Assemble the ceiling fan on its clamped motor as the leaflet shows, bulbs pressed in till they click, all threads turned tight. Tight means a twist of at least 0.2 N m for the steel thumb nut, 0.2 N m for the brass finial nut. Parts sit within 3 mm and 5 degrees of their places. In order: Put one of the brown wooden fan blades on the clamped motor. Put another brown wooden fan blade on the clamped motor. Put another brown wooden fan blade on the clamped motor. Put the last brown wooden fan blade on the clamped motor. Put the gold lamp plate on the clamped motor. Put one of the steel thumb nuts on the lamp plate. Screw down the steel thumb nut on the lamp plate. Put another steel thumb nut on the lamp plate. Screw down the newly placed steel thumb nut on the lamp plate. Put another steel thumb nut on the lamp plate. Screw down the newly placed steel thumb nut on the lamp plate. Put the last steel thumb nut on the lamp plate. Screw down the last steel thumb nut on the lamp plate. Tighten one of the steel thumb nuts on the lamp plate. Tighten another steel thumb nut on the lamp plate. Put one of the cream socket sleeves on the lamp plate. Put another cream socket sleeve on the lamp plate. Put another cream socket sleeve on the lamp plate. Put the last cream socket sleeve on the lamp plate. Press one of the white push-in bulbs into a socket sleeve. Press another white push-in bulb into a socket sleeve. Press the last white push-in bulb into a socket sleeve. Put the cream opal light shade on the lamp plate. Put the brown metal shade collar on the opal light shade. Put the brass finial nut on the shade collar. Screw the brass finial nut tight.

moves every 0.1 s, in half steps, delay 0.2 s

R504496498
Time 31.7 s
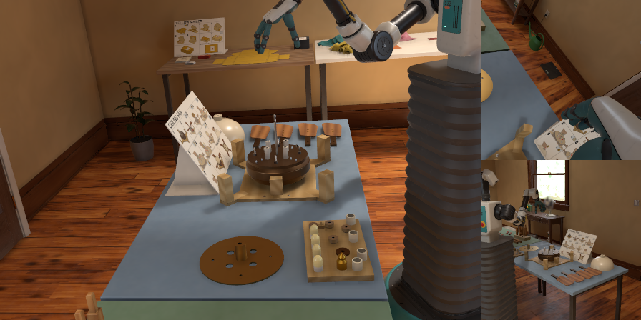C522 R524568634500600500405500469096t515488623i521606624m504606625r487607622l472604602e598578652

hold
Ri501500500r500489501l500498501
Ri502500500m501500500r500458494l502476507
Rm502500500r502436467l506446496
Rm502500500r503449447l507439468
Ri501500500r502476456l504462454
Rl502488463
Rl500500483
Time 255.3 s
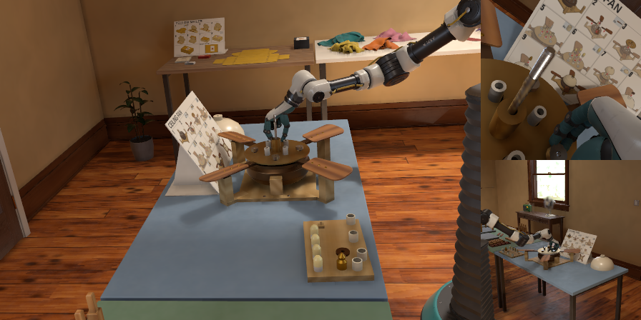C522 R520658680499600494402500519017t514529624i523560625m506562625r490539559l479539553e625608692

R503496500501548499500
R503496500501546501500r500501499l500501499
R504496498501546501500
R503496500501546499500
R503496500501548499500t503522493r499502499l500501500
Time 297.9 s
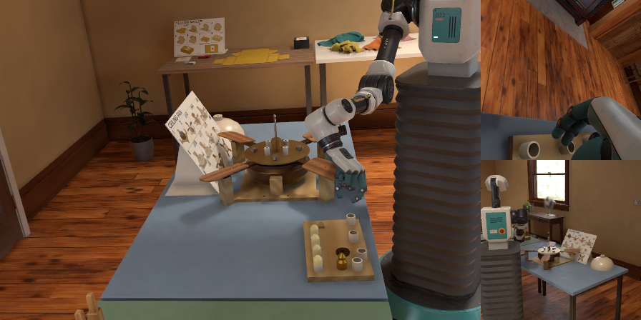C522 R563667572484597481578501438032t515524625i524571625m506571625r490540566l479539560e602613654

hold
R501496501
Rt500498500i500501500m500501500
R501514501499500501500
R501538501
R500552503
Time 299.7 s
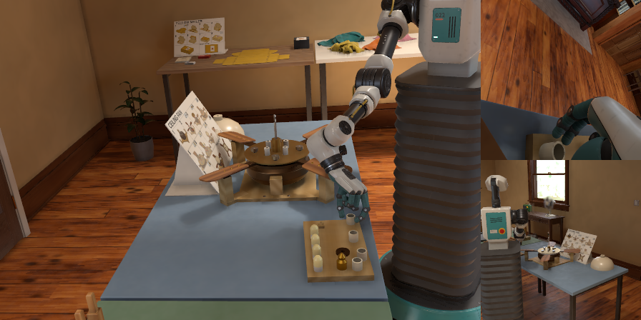C522 R564681571484597479580500440035t515522625i524572625m506571625r490540566l479539560e598606650

Rt500508500i500494500m500493500
Rt500513500i500489500m500488500
Rt500511500i500489500
Rt500505500i500496500m500495500
Rt500504499i499500500m500499499
Rt501509497i499499499m500497498r500500499l500501499
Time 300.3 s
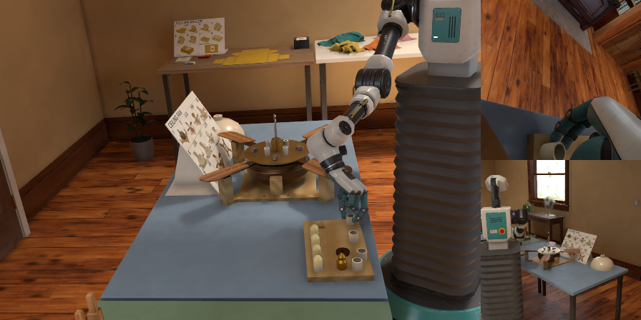C522 R564681571484597479580500440019t515529625i524564625m506563626r490540566l479539560e598607650

Rt501513495i499496498m500495497r500500497l501500497
R503496500
R501490501t501512497i499494499m500493498r500500497l501501497
R497470506500502500500i499494499r500500497l501501497
R488450516500504500500t500511497
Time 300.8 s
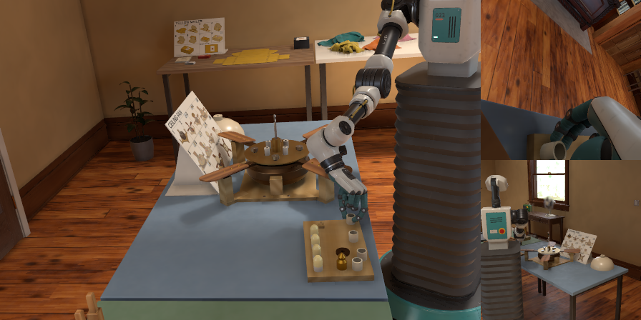C522 R564682571484597479580500440018t515531624i524564625m507563625r490540563l479539557e598607650

R467440540503512497500t500512497m499493497r500500497l500500498
R446442562504520496500
R434444578504526496500r500501497l500500498
R433444582504532496500
R437444586504540496500
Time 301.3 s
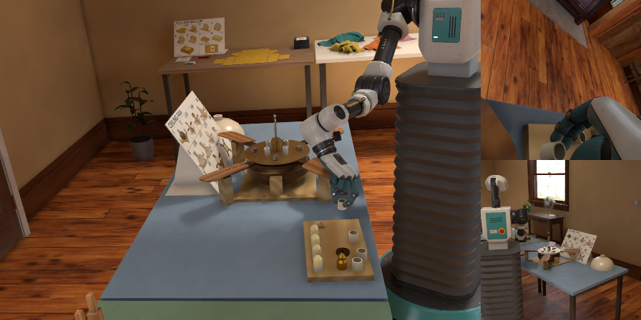C522 R557670579484597482575500434018t516531624i524564625m506563625r490540559l479540554e599615658

R443446589503546497500r499501498l500501499
R447450596501552499500
R453454602500554500500
R457458606499556501500r500502499l500501499
R462462607500554503500
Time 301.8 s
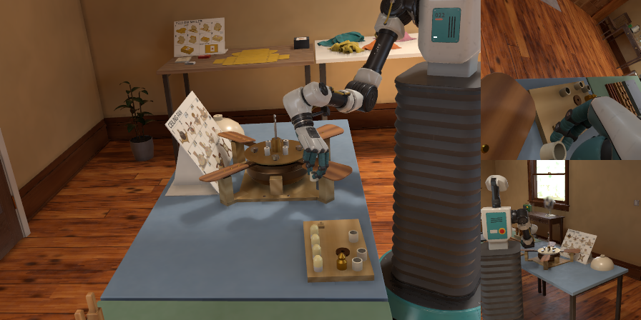C522 R541657602482598490547500412018t515531625i524564625m506563625r490542556l478541552e593625679

R465464610500552503500
R467466610500546503500
R470470610502540504500
R473472610502536504500
R477480597502532504500
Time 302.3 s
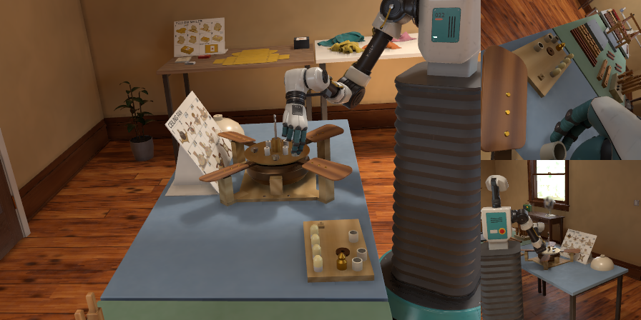C522 R530648631477597499501499400018t516531625i524564625m506563625r490543556l478542551e588628710

R483492573500524503500
R493516540501512501500t499512497m500494498
R500532511
R501526499
hold
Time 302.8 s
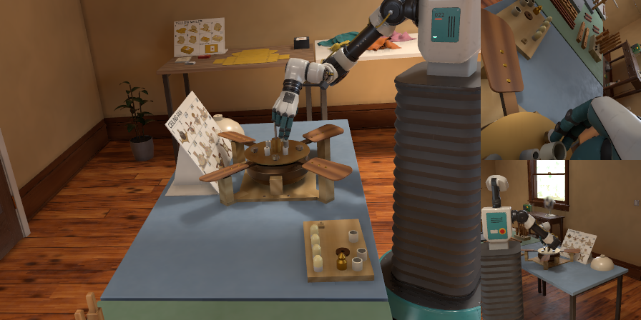C522 R525645653475597506478500403018t515531625i524564625m506563625r490543556l478542551e581615740

hold
hold
hold
hold
R501498496
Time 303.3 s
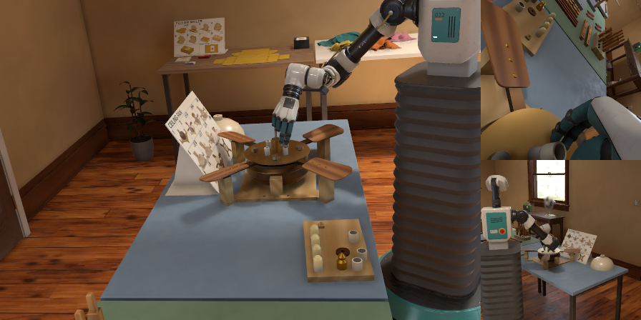C522 R525649653475597506478500403018t515531625i524564625m506563626r490543556l478542551e583617740

hold
hold
hold
hold
R501498499497502497500
R499498499496502496500
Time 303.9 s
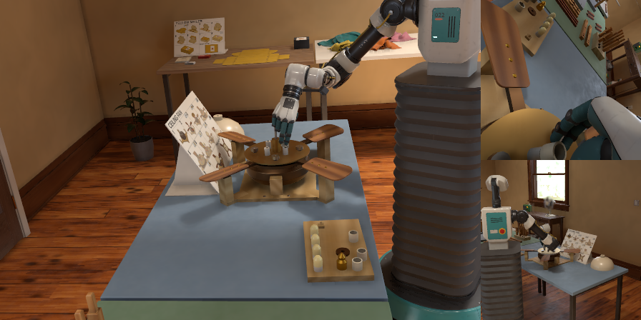C522 R525649652475597506478500403018t515531625i524564625m506563626r490543556l478542551e583617739

R500502500
R501506499
R503508500
R501508499
R501508499
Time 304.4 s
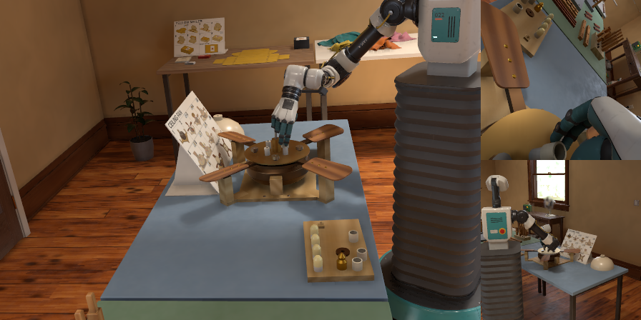C522 R525650652477597504477499403018t515531625i524564625m506563626r490543556l478542551e583616740

R503508497
R501508499
R503508500
R503508500
R501508499
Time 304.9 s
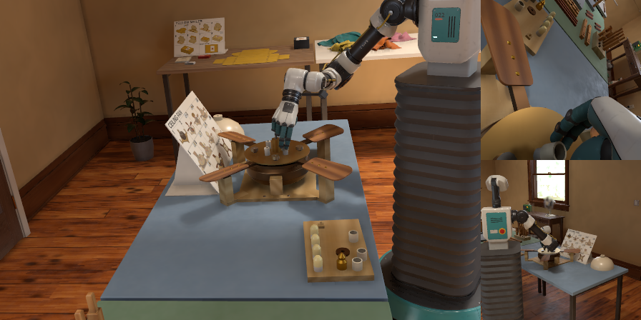C522 R525653652477597504477499403018t515531625i524564625m506563626r490543556l478542551e584618739

R501508499
R501508499
R501508499
R501508499
hold
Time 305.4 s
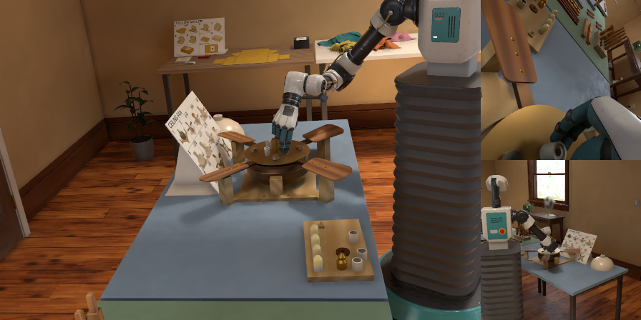C522 R525656652477597504477499403018t515531625i524564625m506563626r490543556l478542551e586620738

hold
R503498500t500511497
Rt500505499i500497499m500497499
Rt500499500i500501500m500501500
Rt500498500i500503500m500502500
Rt500496500i500505500m500504500
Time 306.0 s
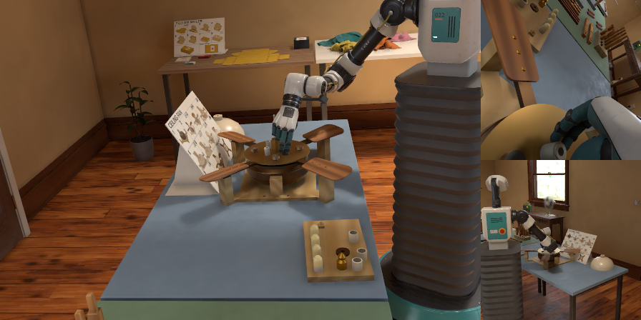C522 R525657652477597504477499403018t514530625i524564625m506563626r490543556l478542551e587620738

Rt500492500i500508500m500508500r500498502l500499502
Rt500493500i500504500m500506500r500499504l500499503
Rt500496500r500498507l501498506
Rl500499504
Rt501501500r500499503l500500503
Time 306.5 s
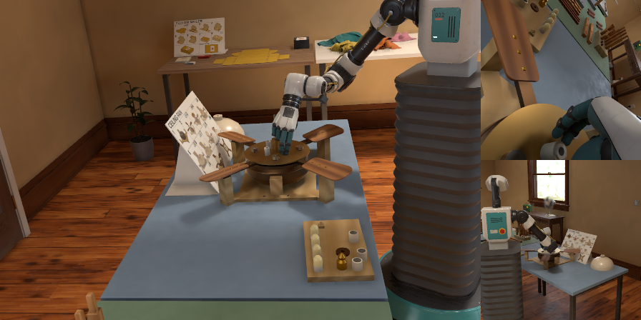C522 R525657653477597504477499403034t514522625i524571625m506571626r490542558l478541553e587620738

Rr500500502l500500502
R503482494r500500502
R505456489500498500500r500500502
R513452460503492503500r500500502l501500501
R523468420507482501500
R534490389508470500500
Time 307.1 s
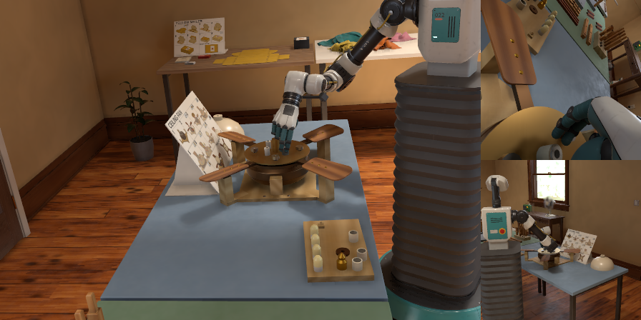C522 R525654652477597504477499403033t515523625i524571625m506571626r490541564l478540558e585619738

R538504376508458500500l500499501
R539518380506450500500
R540528386500444500500
R538536393496446499500
R537540403493454499500
